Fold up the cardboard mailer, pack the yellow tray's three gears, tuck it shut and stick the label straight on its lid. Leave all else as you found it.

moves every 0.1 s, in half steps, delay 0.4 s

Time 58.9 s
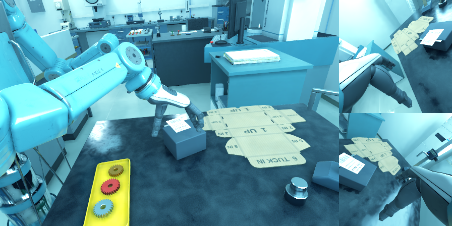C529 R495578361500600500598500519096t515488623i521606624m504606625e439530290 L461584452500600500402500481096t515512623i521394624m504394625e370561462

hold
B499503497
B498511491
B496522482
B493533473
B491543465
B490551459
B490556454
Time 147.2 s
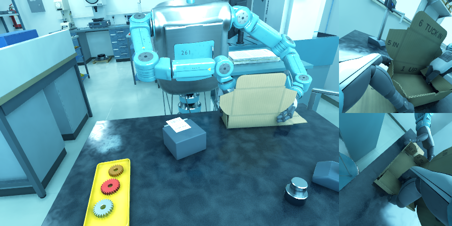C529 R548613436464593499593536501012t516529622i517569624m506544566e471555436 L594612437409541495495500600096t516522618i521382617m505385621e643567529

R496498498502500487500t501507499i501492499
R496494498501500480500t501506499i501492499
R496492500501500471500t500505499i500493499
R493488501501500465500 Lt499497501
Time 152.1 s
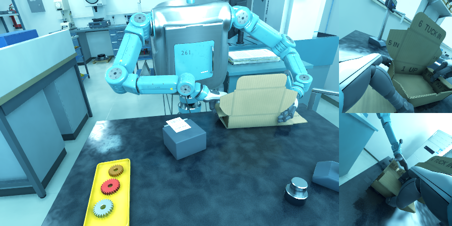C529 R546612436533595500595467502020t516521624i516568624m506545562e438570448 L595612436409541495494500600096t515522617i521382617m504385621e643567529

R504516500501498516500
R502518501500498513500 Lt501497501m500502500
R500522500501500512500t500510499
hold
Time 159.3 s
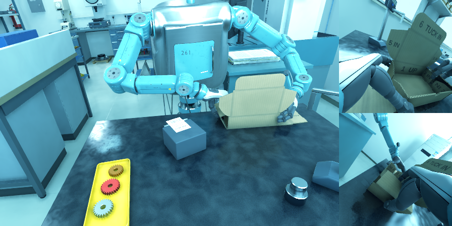C529 R547609436538593501593462502041t515508624i515583625m506544568e437570448 L595612436409541495494500600096t515522618i521382617m504385620e643567529

R500490500501500476500
R500490500501500476500t501501500m500500498
R502488501501500476500
R502488501501500476500t501502501
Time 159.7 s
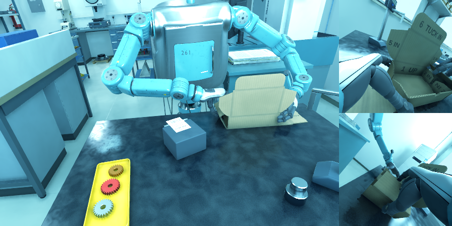C529 R548606435553585501585447502052t515501624i515592625m506543577e433572452 L595612436409541495494500600096t515522617i521382617m504385621e643567529

R500490500500500478500
R500492500501498480500t500503501
R502492501501500480500
R502494501500500482500t500504500
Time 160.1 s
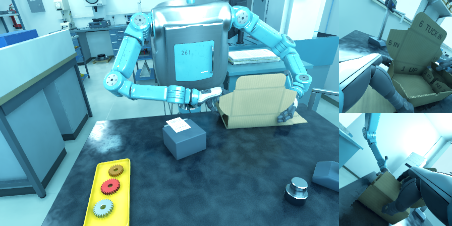C529 R548603435567574501574433501052t515500624i515592625m506544575e432580459 L595612436409541495494500600096t515522617i521382617m504385621e643567529

R500498500500500487500
R500498500500500491500
hold
hold
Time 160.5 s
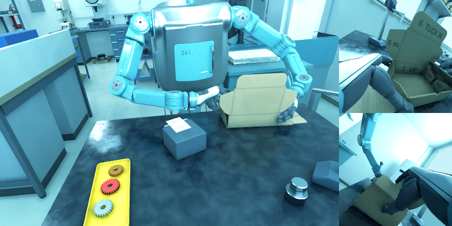C529 R548600435578563502563422501052t515501625i515592625m506544574e435587468 L595612436409541495495500600096t515522617i521382617m504385621e643567529

Ri500498500
R502506501501502498500t500501500i500493500
R501510503502502496500i500487500
R500512504500502496500t500503500i500497500
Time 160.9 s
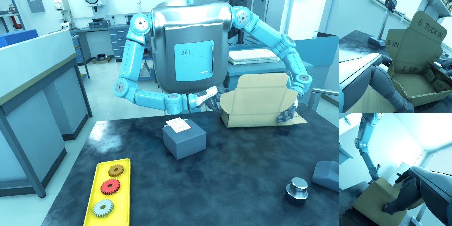C529 R548600435582557502557418502051t515502624i515592625m506544574e437590472 L595612436409541495495500600096t515522617i521382617m504385621e643567529

R499510502500500496500t500508501i500497501m500500498
R500510500m500500497
R500508500501500503500t500511500i500494500
R502506501500500509500m500500498
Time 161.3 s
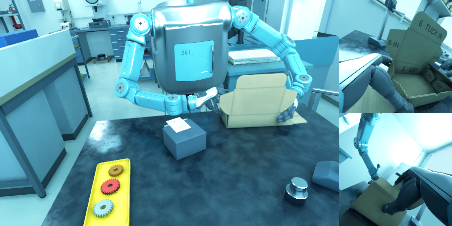C529 R548601436583556501556417500047t515501624i515583625m506544574e438591473 L595612437409541495495500600096t515522617i521382617m504385621e643567529

R504506500499500515500e485480471
R506508501499500521500t501508499i501495499
R506506501499500529500t501508499i501495499
R509506500500500533500t501508500i500495500
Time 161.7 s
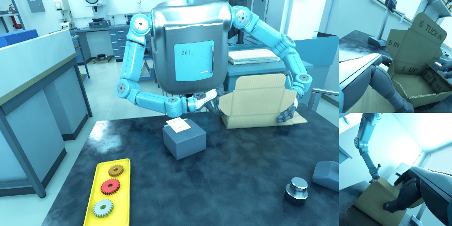C529 R548603436583556501556417500039t515508625i515580626m506544572e439592475 L595612437409541495495500600096t515522617i521382617m504385621e643567529

R511506501500500538500t501507500i500495500m500500499e491414404
R511506501500500538500t501508500e503402402
R509506500500500536500t501508499i500496499m500500498e519412418
R511508501500500536500t500508499i500496499m500500498e531444446
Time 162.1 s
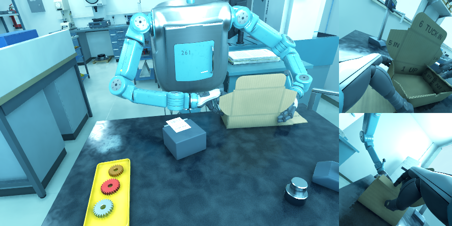C529 R549605436571570501570429501030t515514624i516575625m506544571e435586466 L595612437409541495495500600096t515522617i521382617m504385621e643567529

R511510501500500536500m500500497
R506508501499500524500t500505500i500500501
Rt500503500i500502501
R502502501502500501500t500501500i500503501m500500501
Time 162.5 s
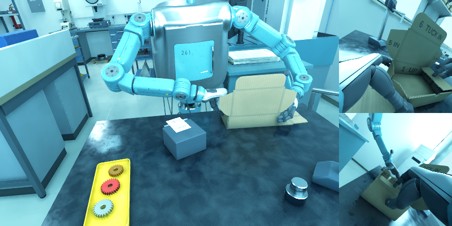C529 R550607436553585500585447501025t515517624i516571625m506544570e435567447 L595612436409541495495500600096t514522617i521382617m504385620e643567529

Rm500500502
Rt500500501i500502500m500500503
hold
R502504501m500500502
